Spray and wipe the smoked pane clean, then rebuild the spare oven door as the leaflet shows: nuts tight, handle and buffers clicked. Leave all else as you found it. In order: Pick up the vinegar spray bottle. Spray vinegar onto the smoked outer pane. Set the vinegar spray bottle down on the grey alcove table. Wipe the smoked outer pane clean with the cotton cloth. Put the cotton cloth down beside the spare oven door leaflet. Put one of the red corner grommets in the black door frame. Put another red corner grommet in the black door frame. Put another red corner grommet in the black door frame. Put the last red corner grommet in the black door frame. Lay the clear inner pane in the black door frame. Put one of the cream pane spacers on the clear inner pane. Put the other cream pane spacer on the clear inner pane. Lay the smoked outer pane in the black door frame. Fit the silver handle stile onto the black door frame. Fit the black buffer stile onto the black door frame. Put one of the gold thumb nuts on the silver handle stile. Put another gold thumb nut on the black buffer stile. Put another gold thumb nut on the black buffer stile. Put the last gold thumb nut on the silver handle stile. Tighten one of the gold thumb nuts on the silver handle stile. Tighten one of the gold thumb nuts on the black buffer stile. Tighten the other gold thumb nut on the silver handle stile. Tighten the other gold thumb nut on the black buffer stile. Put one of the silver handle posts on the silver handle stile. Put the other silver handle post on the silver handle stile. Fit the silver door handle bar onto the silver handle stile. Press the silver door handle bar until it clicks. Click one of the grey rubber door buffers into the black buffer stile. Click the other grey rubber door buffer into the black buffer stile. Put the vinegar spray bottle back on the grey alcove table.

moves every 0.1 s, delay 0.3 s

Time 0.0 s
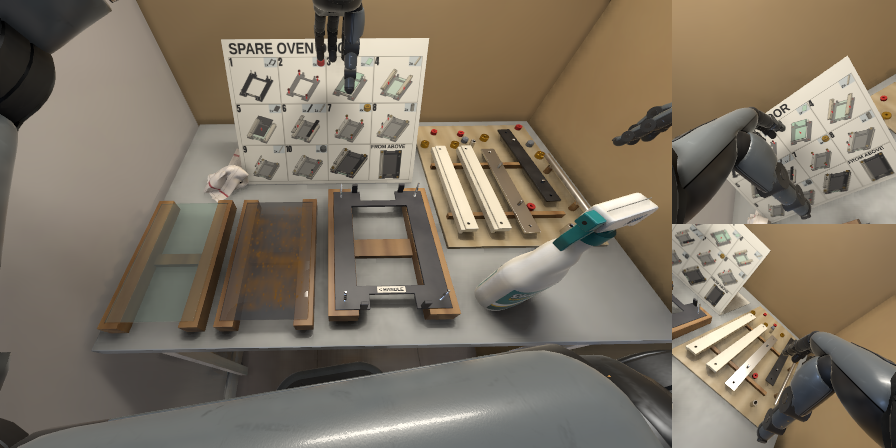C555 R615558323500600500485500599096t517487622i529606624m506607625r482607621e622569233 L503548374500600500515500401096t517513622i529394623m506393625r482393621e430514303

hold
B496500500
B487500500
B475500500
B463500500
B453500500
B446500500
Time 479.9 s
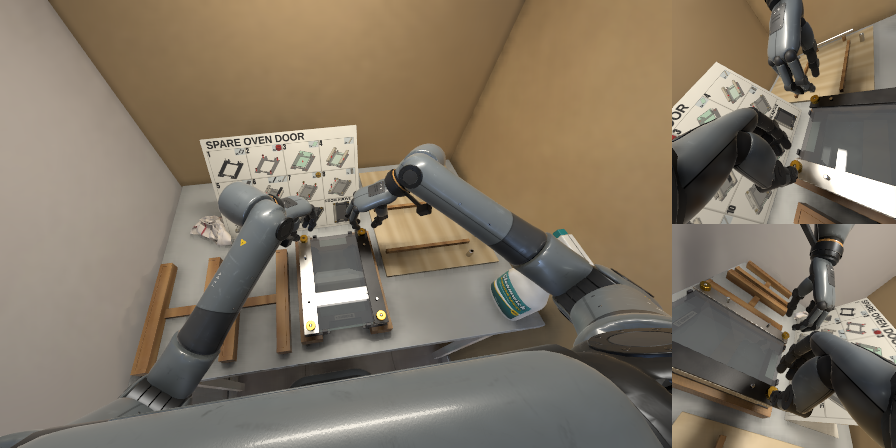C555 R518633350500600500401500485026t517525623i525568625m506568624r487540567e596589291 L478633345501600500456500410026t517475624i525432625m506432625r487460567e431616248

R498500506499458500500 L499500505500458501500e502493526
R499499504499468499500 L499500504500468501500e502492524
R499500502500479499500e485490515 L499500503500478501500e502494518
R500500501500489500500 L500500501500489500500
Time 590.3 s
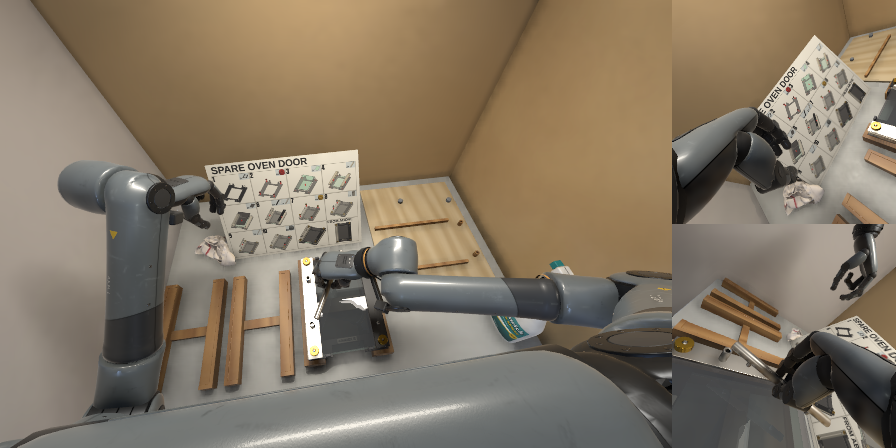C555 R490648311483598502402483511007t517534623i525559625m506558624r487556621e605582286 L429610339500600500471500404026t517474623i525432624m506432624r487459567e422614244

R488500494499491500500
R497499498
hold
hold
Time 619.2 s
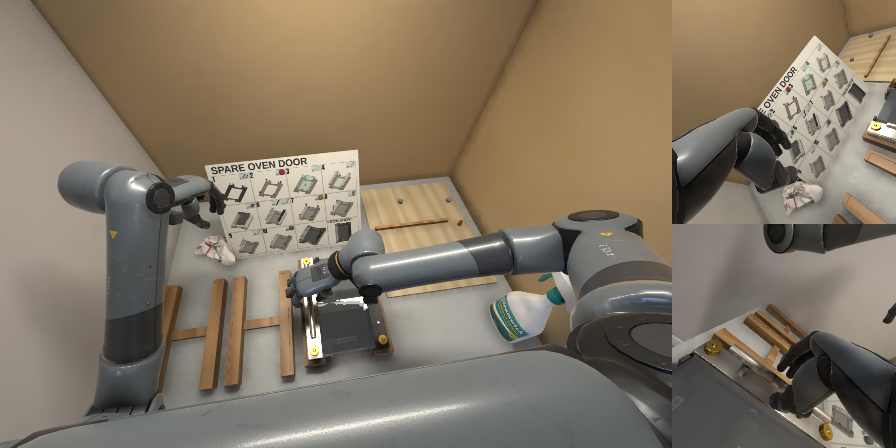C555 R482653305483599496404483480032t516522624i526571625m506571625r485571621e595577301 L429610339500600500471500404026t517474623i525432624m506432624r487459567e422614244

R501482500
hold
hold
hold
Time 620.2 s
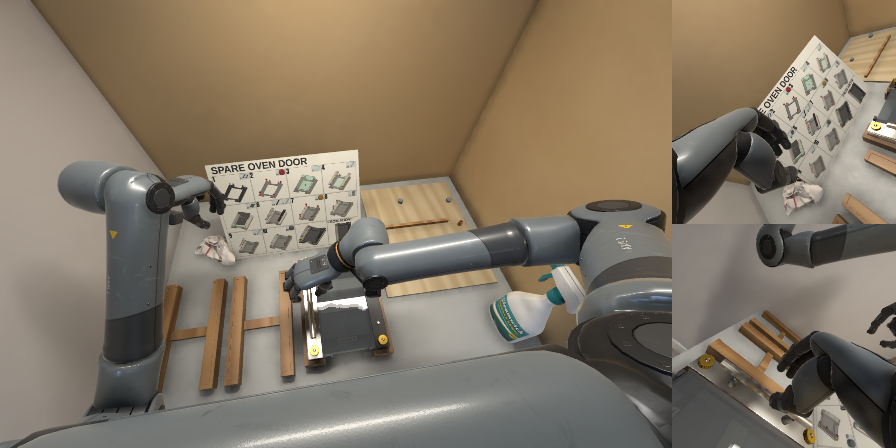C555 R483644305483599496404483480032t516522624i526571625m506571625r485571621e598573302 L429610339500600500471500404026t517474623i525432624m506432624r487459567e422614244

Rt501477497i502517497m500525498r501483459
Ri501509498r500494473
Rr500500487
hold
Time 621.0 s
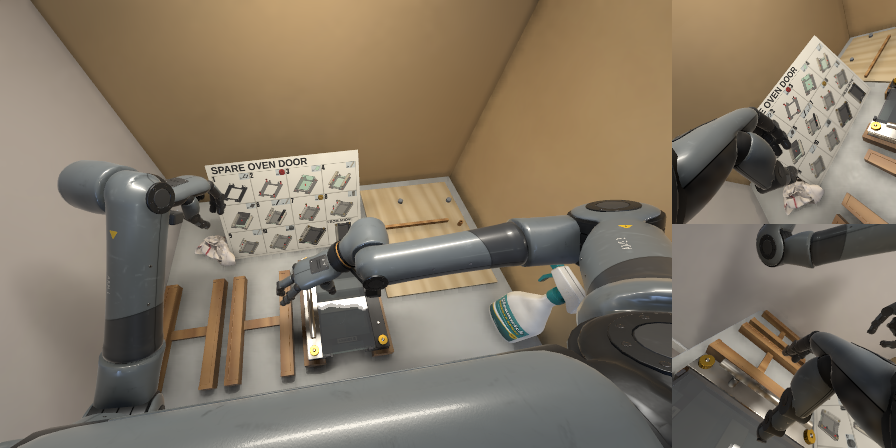C555 R483644305483599496404483480096t517487622i529604624m506607625r487540567e598573302 L429610339500600500471500404026t517474623i525432624m506432624r487459567e422614244

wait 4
R506499508500505500500t500508502i500499501m500498500
R514499518499510499500t500514502i499493501m500493500
R524500530499516498500t500517502i499488501m500488500
R532501541499522498500t500513500i499488500m500488500
R536501546499525498500t500510500i499490500m500488500
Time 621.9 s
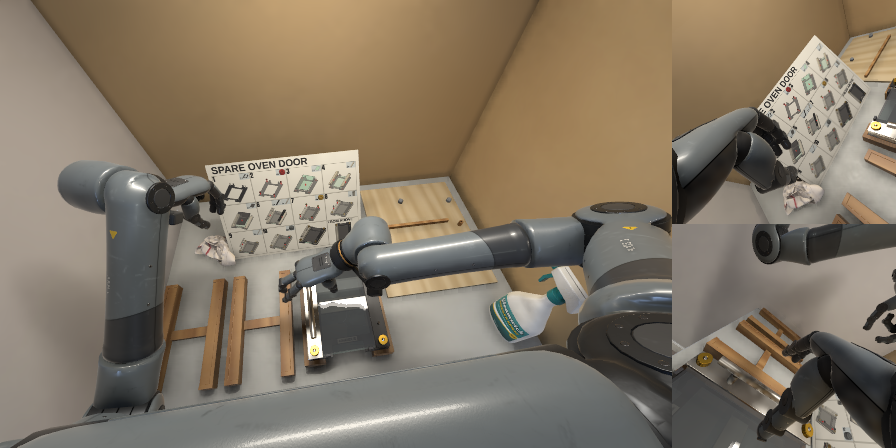C555 R486644309484599496402483487093t517494623i529602625m506604625r487540567e600572300 L429610339500600500471500404026t517474623i525432624m506432624r487459567e423614244

R537500548499526498500t500511500i499490500m500488500
R538500548499526498500t500514500i499489500m500488500
R538500549499527498500t500514500i499490500m500488500
R537500549499527498500i499489500m500488500
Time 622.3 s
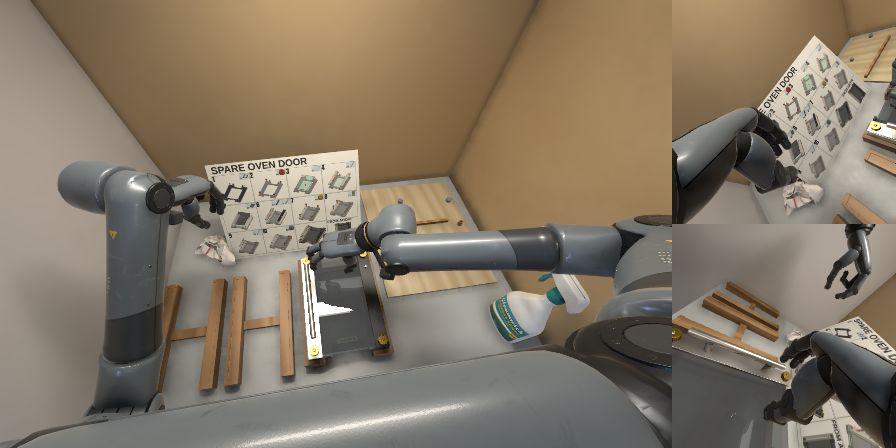C555 R500644329486599500404487523062t517509624i527587625m506589625r487540567e608570292 L429610339500600500471500404026t517474623i525432624m506432624r487459567e422614244

R537501549499527497500t500507500i499488500m500488500
R537501549499527497500t500502500i499494500m500495500
R537500550499526498500t500503500i500495500m500495500e497506500
R537500549499526498500t500502499i500497499m500498499
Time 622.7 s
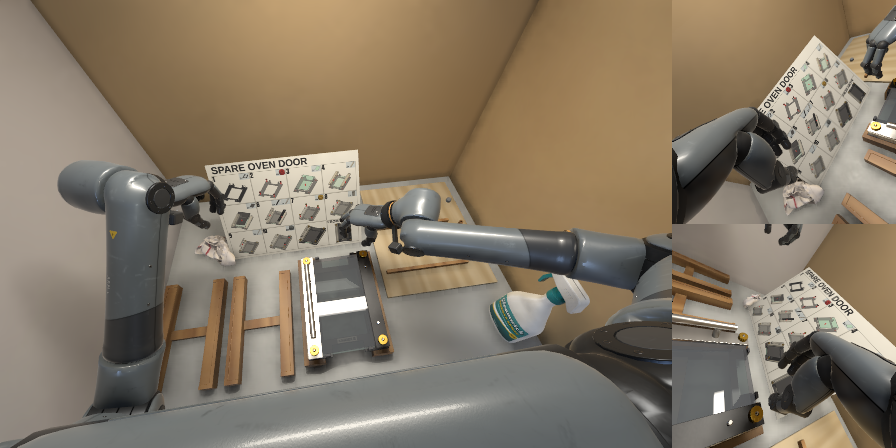C555 R517644350490599502421491560034t517523624i526573625m506574625r487540567e611572286 L429610339500600500471501404026t517474623i525432624m506432624r487459567e422614244

R537499549499527497500t500507498i500495499m500496499r500500498
R537500549499527497500t500501500i500499500m500499500r500501500
R536500550499527498500t499499500m500499500r500500501
R536502549499526498500m500500501r500500501
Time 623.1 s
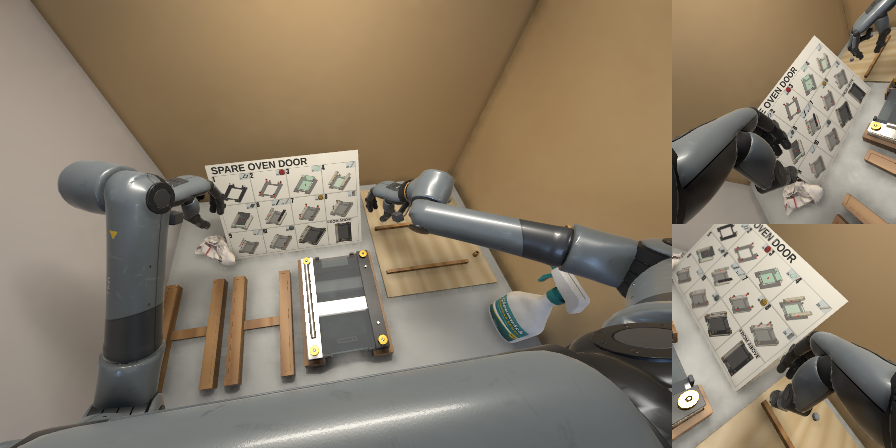C555 R534644372494600502451495587025t517527623i525567624m506569624r487540566e609575287 L429610339500600500471501404026t517474623i525432624m506432624r487459567e422614244

R534506546499525497500
R529518539499523498500
R522528531499520498500e471514517
R515528521500514499500
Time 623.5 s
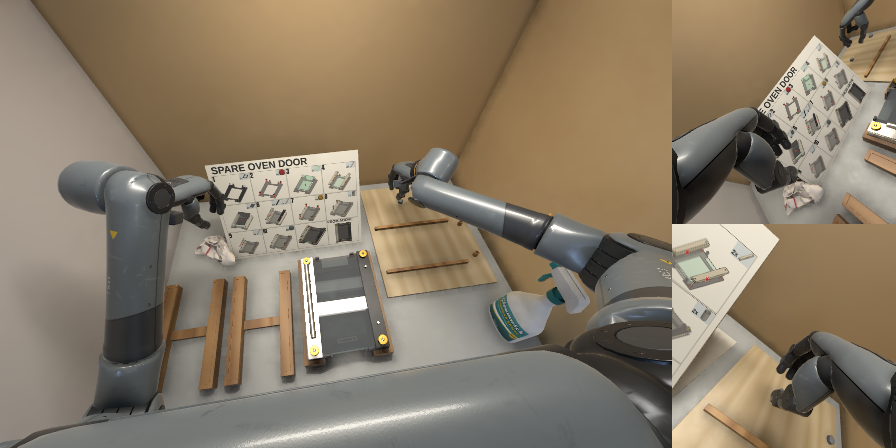C555 R550646393498600501488499599025t517526623i525568625m506568625r487540567e601580293 L429610339500600500471501404026t517474623i525432624m506432624r487459567e422614244

R508522513500508499500
R503513505500504499500
R499504501
hold
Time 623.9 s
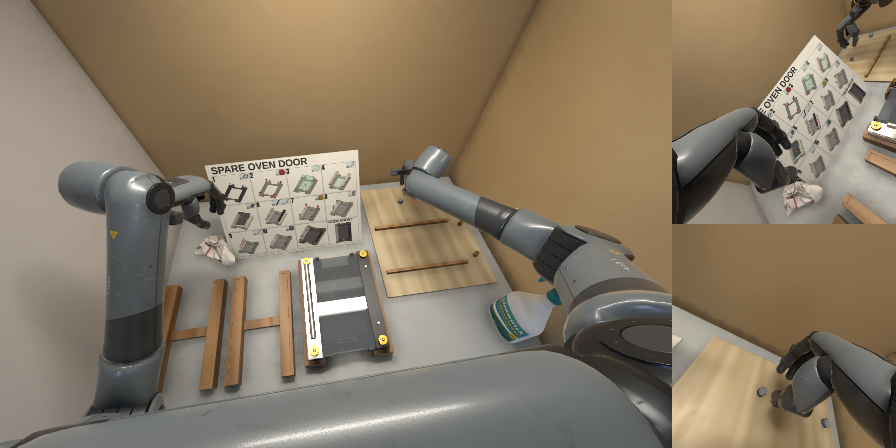C555 R558657403499600499510501599026t517526623i525568625m506568625r487540567e591585299 L429611339500600500471500404026t517474623i525432624m506432624r487459567e422614244

hold
hold
Re495509496
R499500500e490518492
Re486521490
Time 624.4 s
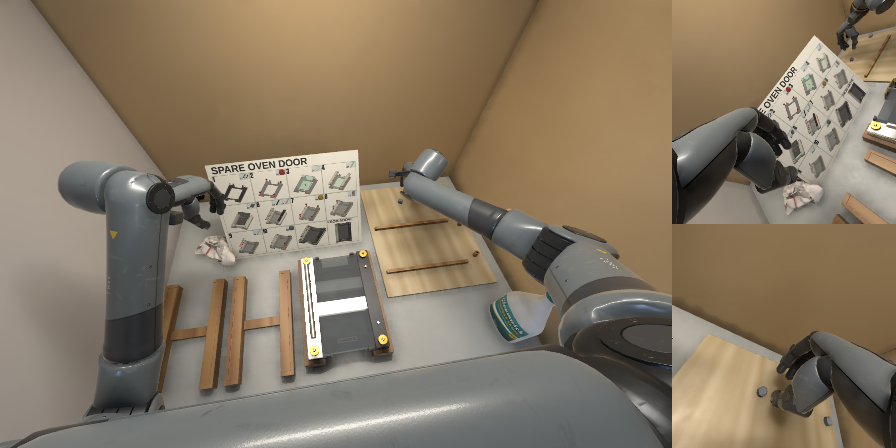C555 R557658404500600500511500599026t517526623i525568625m506568625r487540567e590585299 L429610339500600500471500404026t517474623i525432624m506432624r487459567e422614244

R500500500e484520491
Re482519491
Re480518492
Re478516493
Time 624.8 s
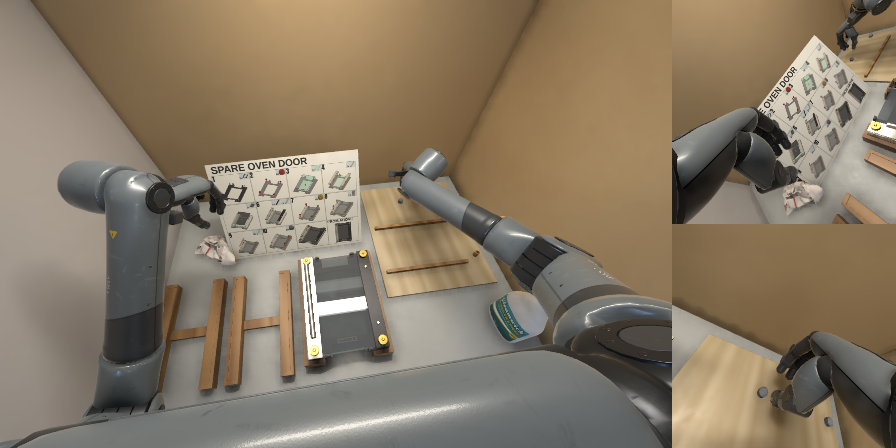C555 R557658404500600500511501599026t517526623i525568625m506568625r487540567e584593296 L429610339500600500471500404026t517474623i525432624m506432624r487459567e422614244

R500501499e477514493
Re483510495
hold
hold
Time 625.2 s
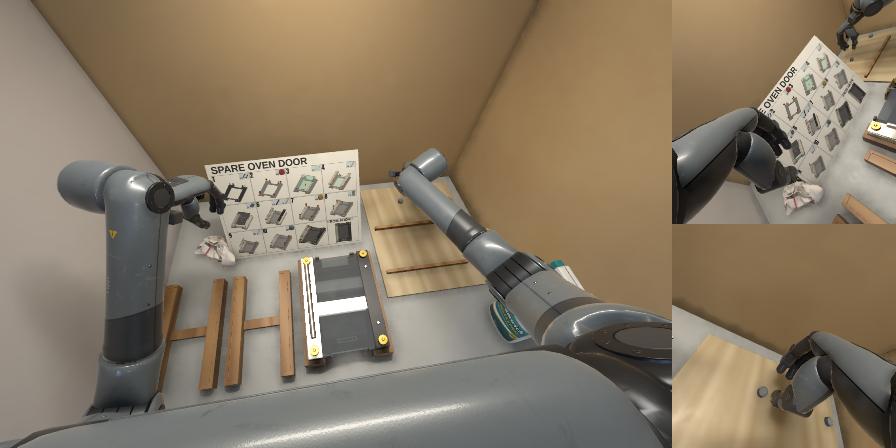C555 R557658404499600500511500599026t517526623i525568625m506568625r487540567e575601293 L429610339500600500471500404026t517474623i525432624m506432624r487459567e422614244

R500500500
hold
R500500500
R499510501
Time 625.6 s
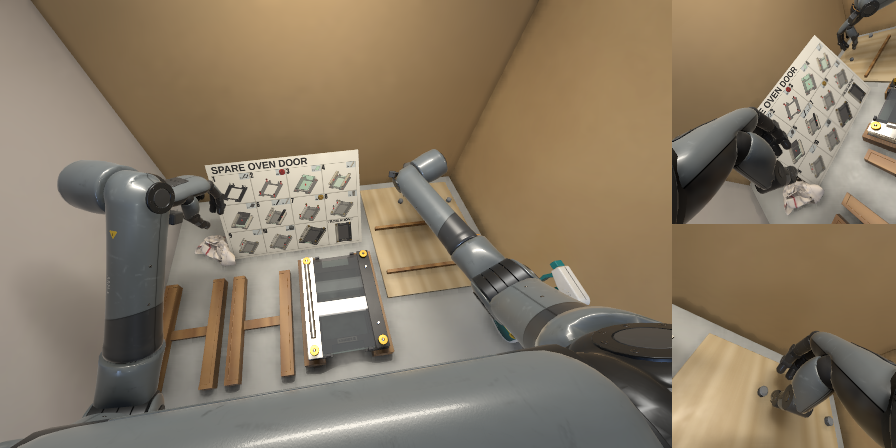C555 R557658404500600500511500599026t517526623i525568625m506568625r487540567e573602292 L429610339500600500471500404026t517474623i525432624m506432624r487459567e422614244

R499522501
R499527501
R500527501
R499522500
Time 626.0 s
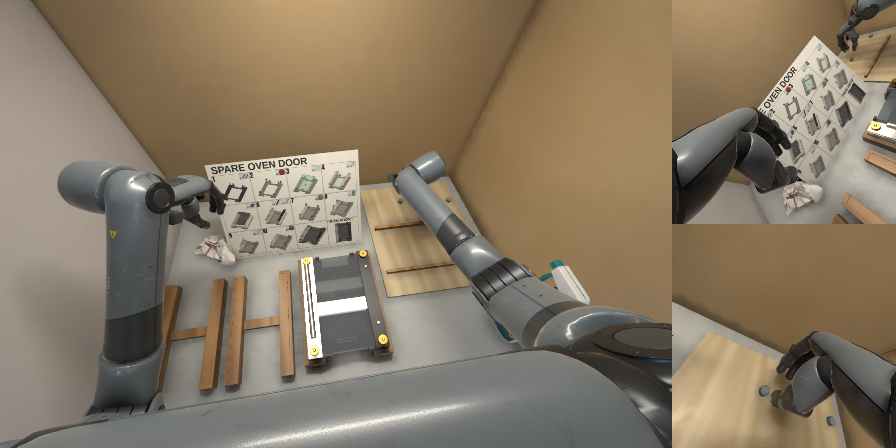C555 R557662404500600500511500599026t517526623i525568625m506568625r487540567e572602293 L429610339500600500471501404026t517474623i525432624m506432624r487459567e422614245

R500514499
R500507499
hold
hold
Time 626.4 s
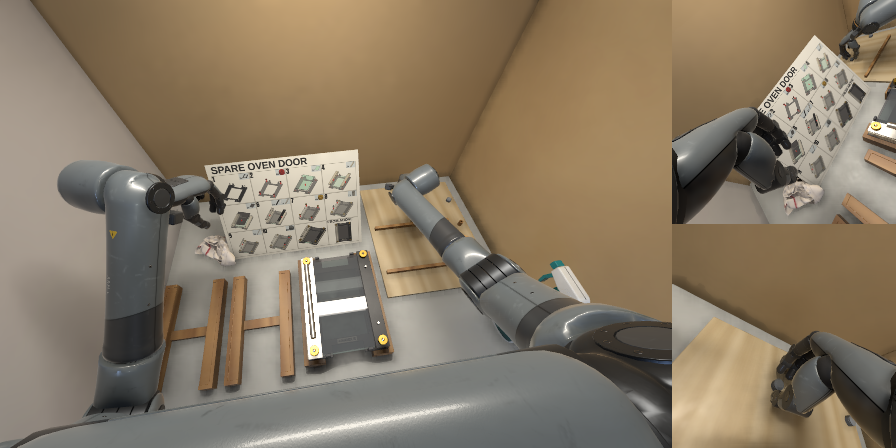C555 R557672404500600500511500599026t517526623i525568625m506568625r487540567e568601294 L429610339500600500471500404026t517474623i525432624m506432624r487459567e422614244

Rt500501501i500497500m500498500
Rt500504501i499494500m500494500
hold
Rt500506500i499494500m500494500
Rt500506500i499494500m500494500
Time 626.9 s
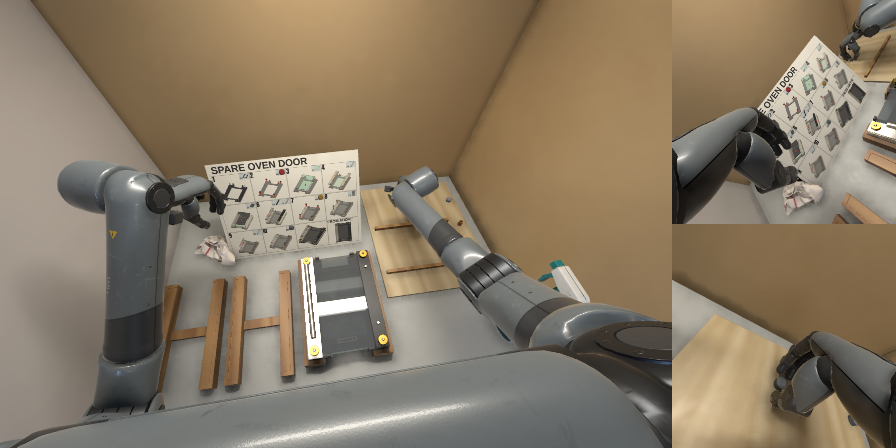C555 R557673404500600500511500599022t517527624i525565625m506566625r487540567e568601294 L429610339500600500471500404026t517474623i525432624m506432624r487459567e422614244

Rt500506500i499494500m500494500
Rt500501499i500498499m500496499
Rt501506498i500497498m500498498
Rt501510497i500496498m500497498r500500497
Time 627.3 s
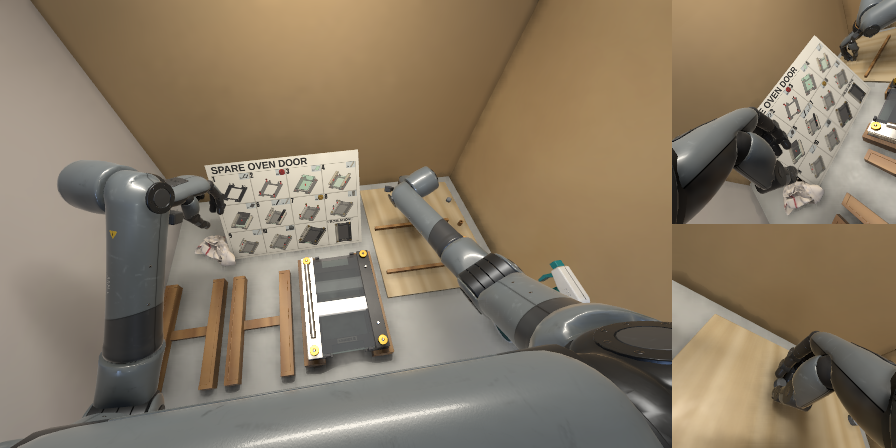C555 R557673404500600500511500599011t516532625i525559626m506560626r487540567e568601294 L429610339500600500471500404026t517474623i525432624m506432624r487459567e422614244

Rt501511497
R500500500r500500497
Ri500495499m500496498r500500497
Rt501508498r500500497
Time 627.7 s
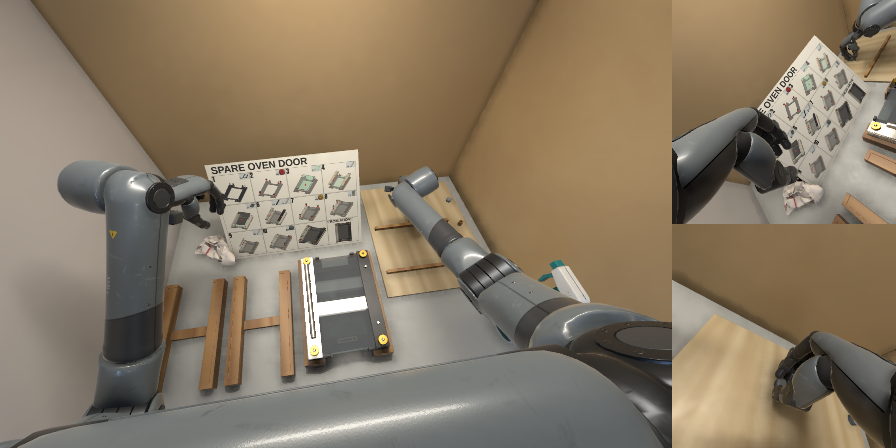C555 R557673404500600500511500599010t517533624i525559625m506559625r487540564e568601294 L429610339500600500471500404026t517474623i525432624m506432624r487459567e422614244

Rr500500497
hold
R500500500r500500497
hold
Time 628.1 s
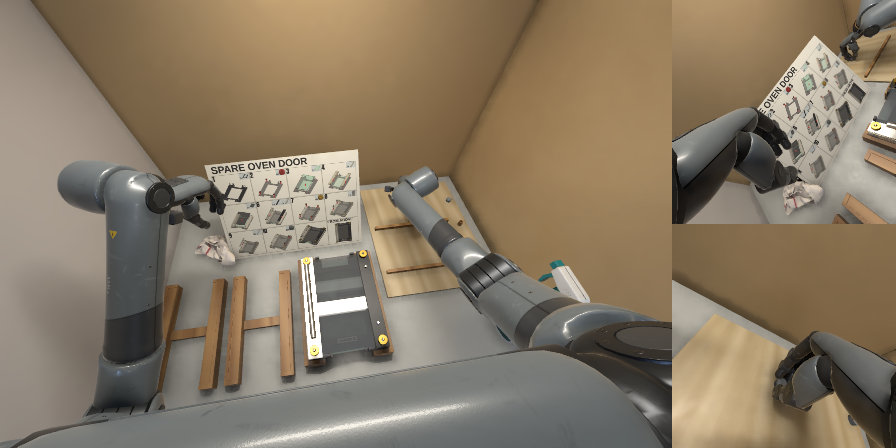C555 R557673404500600500511500599009t517533624i525559625m506559625r487540561e568601294 L429610339500600500471500404026t517474623i525432624m506432624r487459567e422614244

R500499500
R500491500r500501499
R500481500
R500465500
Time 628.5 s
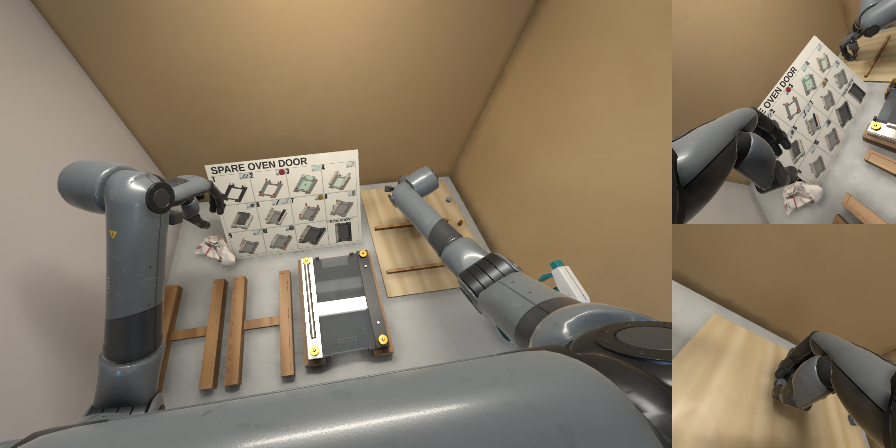C555 R557673405500600500511500599009t517533624i525558625m506559625r487540558e568601295 L429610339500600500471500404026t517474623i525432624m506432624r487459567e422614244

R500450499r500501499
R497447490500496500500
R494453478500490500500
R489469462500481500500
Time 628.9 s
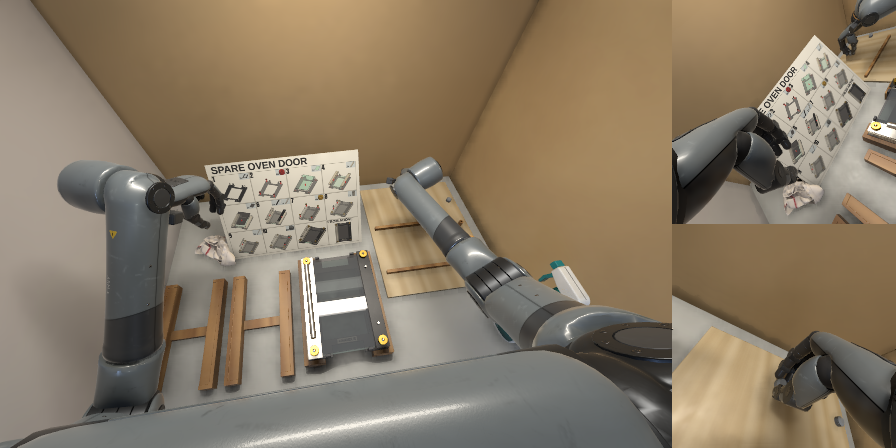C555 R557658404500600500511500599009t517533624i525558625m506559625r487541557e572602292 L429610339500600500471500404026t517474623i525432624m506432624r487459567e422614244

R485486449499472500500
R482497441499468500500e536500460
R481499440499466501500e536494462
R481501439499465501500
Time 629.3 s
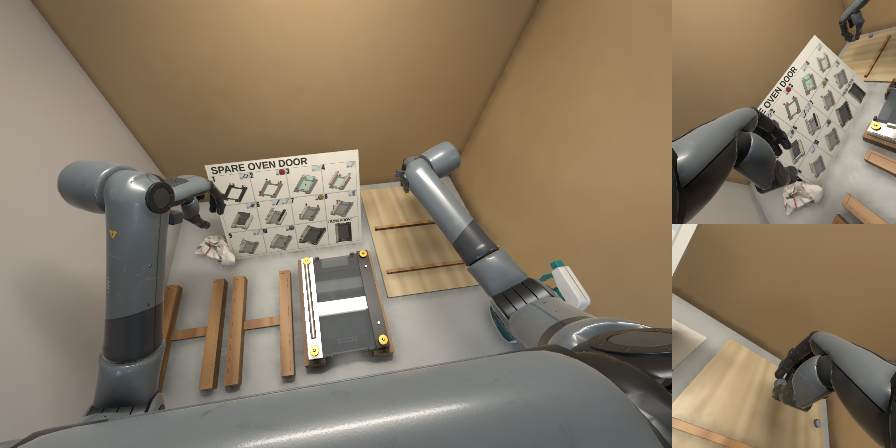C555 R552644389500600501485499599009t517533624i524558625m506559625r487542557e584605280 L429610339500600500471500404026t517474623i525432624m506432624r487459567e422614244

R481501439499465501500
R481501439498466500500
R481500440498466500500
R481500440499465501500
